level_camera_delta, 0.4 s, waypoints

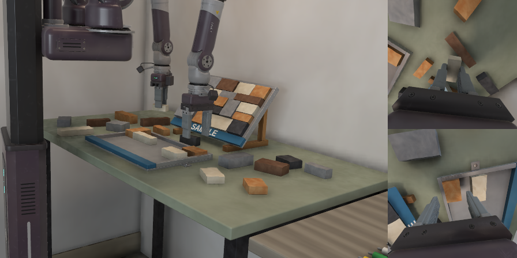R 24 332 1448, -1 100 0, -78 -1 -63, 65. L -114 318 1859, 0 100 0, 39 0 92, 28. Base. Camera 413, 1 22 98, 100 -5 0

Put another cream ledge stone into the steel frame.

R500500500500500499500 L498500492500503500489 B500500500
